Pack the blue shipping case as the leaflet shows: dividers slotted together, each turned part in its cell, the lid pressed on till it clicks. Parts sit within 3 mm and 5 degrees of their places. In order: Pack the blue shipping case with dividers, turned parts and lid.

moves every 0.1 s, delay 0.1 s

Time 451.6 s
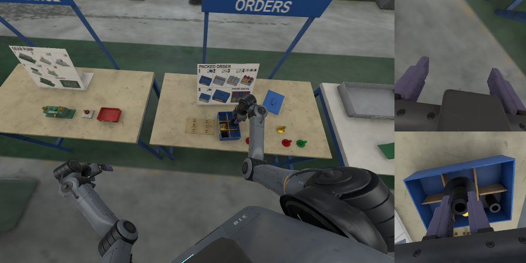C568 R564699352500600500504500400025e562645266 L362697267500600500586500550094e430638208

R501525501
R500527500
R500525500
R500523500500500500510
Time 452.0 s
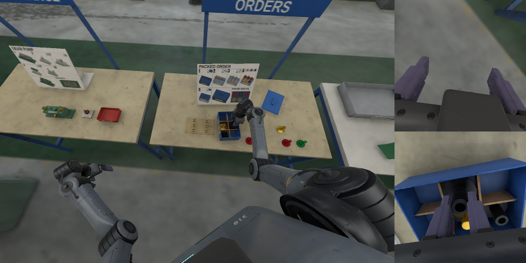C568 R565710352500600500504500400025e569645266 L362697267500600500586500550094e430638208

R500519500500500500508
R500513500
R500506500
R500502500
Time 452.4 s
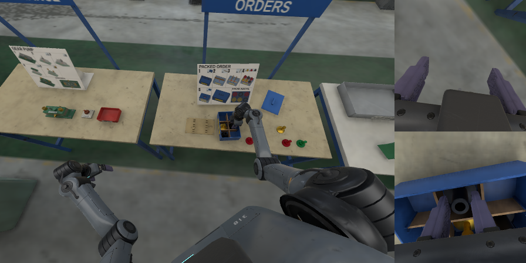C568 R565717352500600500504500400033e575644268 L362697267500600500586500550094e430638208

hold
hold
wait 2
R500489500
R501478500500500500517
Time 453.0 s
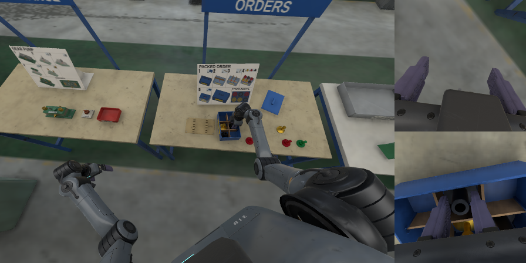C568 R565718352500600500504500400033e575644268 L362697267500600500586500550094e430638208

R510471498
R522469493
R536477488
R545488485
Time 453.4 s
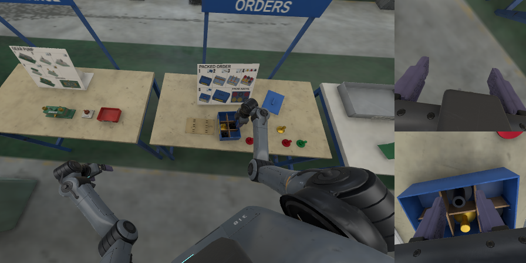C568 R572704350500600501504501400050e568645265 L362697267500600500586500550094e430638208

R549496484
R549499484
R549500484
R549500484
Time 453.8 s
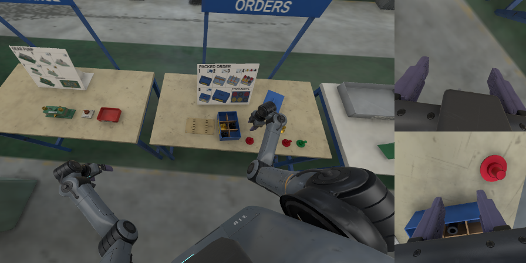C568 R593702342500600500504500400050e567646263 L362697267500600500586500550094e430638208

R550500484
R549500484
R549500484
R549499485
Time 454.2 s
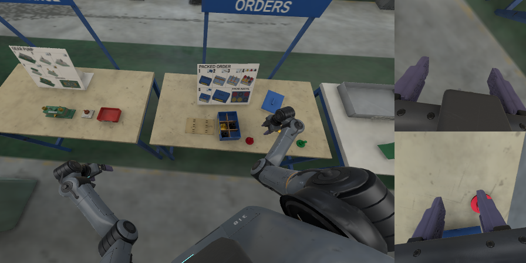C568 R615703335500600500504500400050e572646264 L362697267500600500586500550094e430638208

R549499485
R549500484
R549500484
R549500484
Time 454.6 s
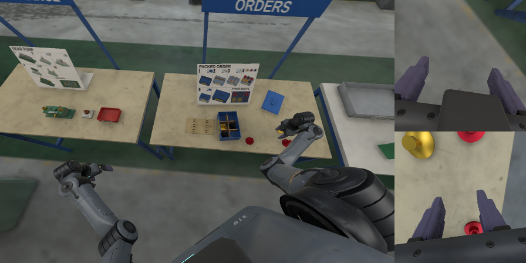C568 R637703328500600500504500400050e582644265 L362697267500600500586500550094e430638208

R547501485
R544502486
R532505490
R520508494
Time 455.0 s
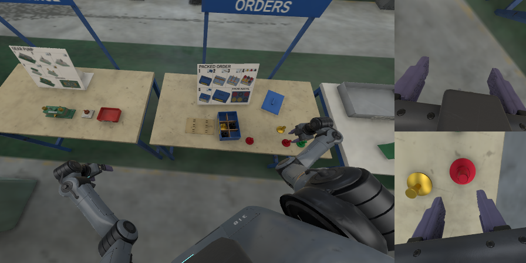C568 R657703321500600500504500400050e597640264 L362697267500600500586500550094e430638208

R508506497
hold
hold
hold
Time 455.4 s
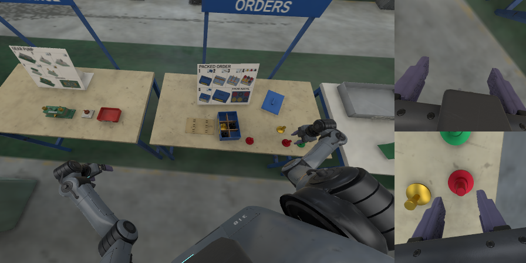C568 R660705320500600500504500400050e603638263 L362697267500600500586500550094e430638208

R500509499
R499517499
R499522499
R499523500500500500460
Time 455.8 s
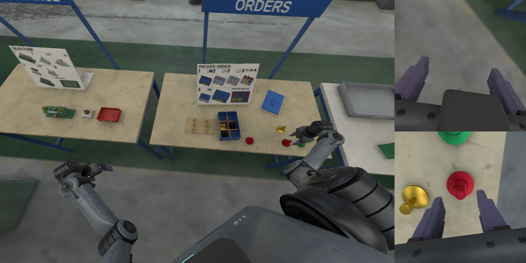C568 R660710320500600500504500400050e604637261 L362697267500600500586500550094e430638208

R500520500500500500460
R500514500501500500460
R500507500501500500460
R500502500500500500469
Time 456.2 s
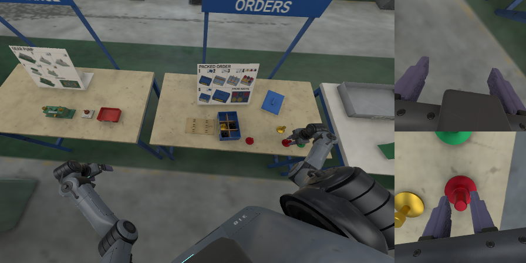C568 R660718320500600500504500400024e607636259 L362697267500600500586500550094e430638208

hold
R500500500
hold
hold
R500490500e493503501
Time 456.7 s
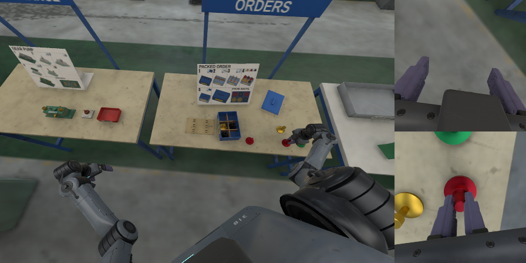C568 R660718320500600500504500400017e607636259 L362697267500600500586500550094e430638208

R498478501
R493466502
R487459502
R475463504
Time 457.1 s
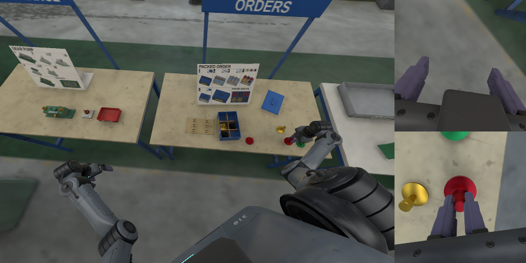C569 R659709315500600501505501400017e604641255 L363700259500600500586500551094e432641200

R463472506
R454483507
R450492507
R449498507
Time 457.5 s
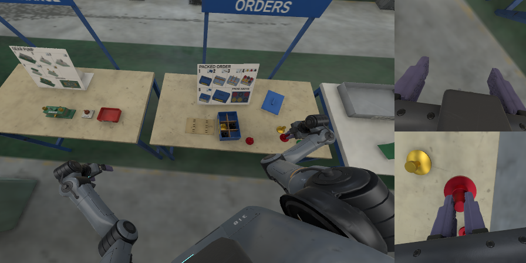C569 R642699318500600500505500400017e584645264 L363700259500600500586500551094e432641200

R449500508
R449500508
R449500508
R449501508
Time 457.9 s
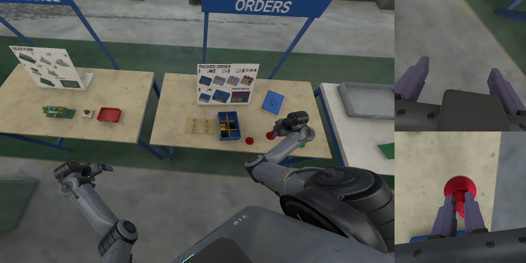C569 R619698321500600500505500400017e567647262 L363700259500600500586500551094e432641200

R449501508
R449500508
R450500508
R450500507
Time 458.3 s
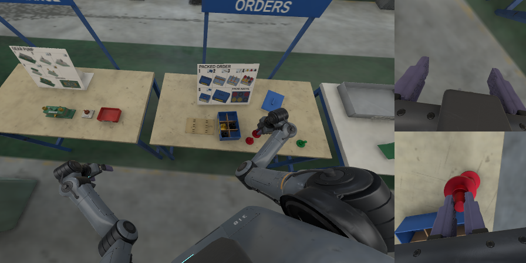C569 R599698324500600500505500400017e556648255 L363700259500600500586500551094e432641200

R450500507
R451501507
R455502507
R466504506
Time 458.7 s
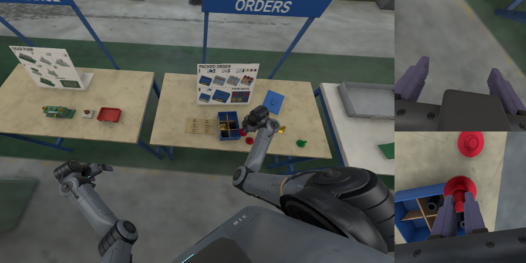C569 R574699327500600500505500400017e552648250 L363700259500600500586500551094e432641200

R479506504
R491504502
hold
hold
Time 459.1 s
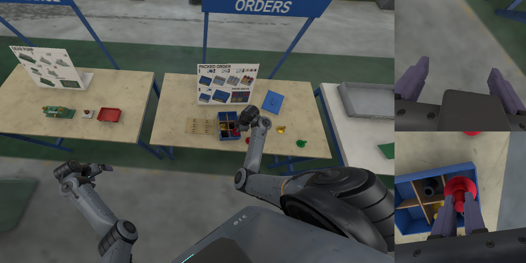C569 R566701329500600500505500400017e554649248 L363700259500600500586500551094e432641200

R500509500
R500519500
R501524500
R500526500
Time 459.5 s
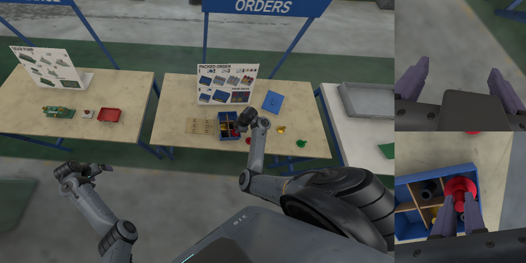C569 R566705329500600500505500400017e559650248 L363700259500600500586500551094e432641200

R500526500
R500524500500500500510
R500518500500500500508
R500513500
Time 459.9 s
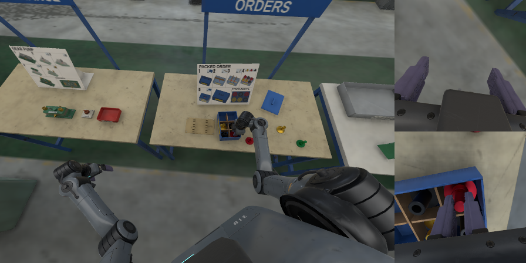C569 R566718329500600499505499400017e574650248 L363700259500600500586500551094e432641200

R500507500
hold
hold
hold
hold
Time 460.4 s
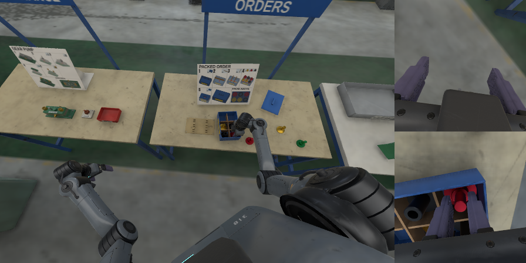C569 R566720329500600500505500400025e578649248 L363700259500600500586500551094e432641200

R500490500
R501478500500500500525
R509470498
R521468494500500500500
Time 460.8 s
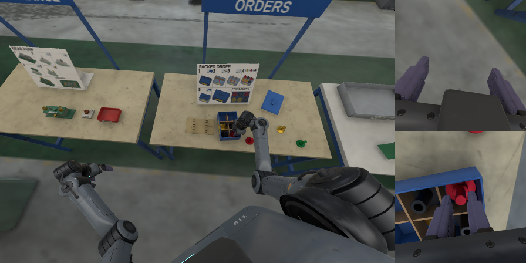C569 R566713329500600500505500400025e572650247 L363700259500600500586500551094e432641200

R534478488
R544490484
R547497484
R543502486e506501496
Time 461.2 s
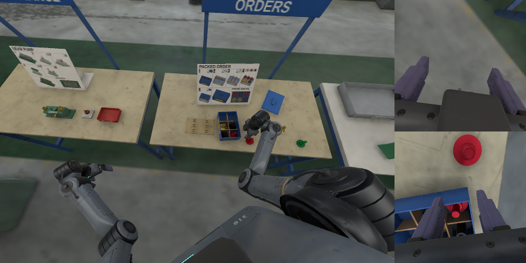C569 R583705323500600500505500400050e558650247 L363700259500600500586500551094e432641200

R532506490e514502491
R521508493e515502492
R510505497
hold
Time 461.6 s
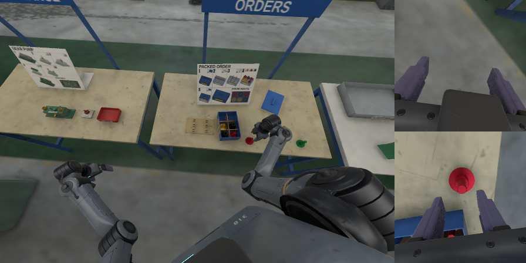C569 R595708319500600500505500400050e562650245 L363700259500600500586500551094e432641200

hold
hold
R500509499
R499518499
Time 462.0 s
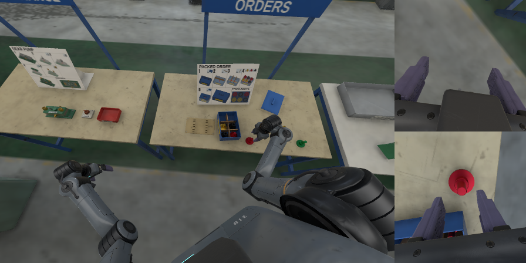C569 R595708319500600500505500400050e563650245 L363700259500600500586500551094e432641200

R500522498
R500523499500500500460
R500520499500500500460
R500514499501500500460
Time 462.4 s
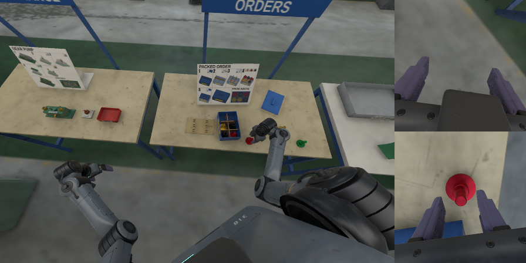C569 R595718319500600499505499400050e575650240 L363700259500600500586500551094e432641200

R499507500
R499502500500500500460
hold
hold
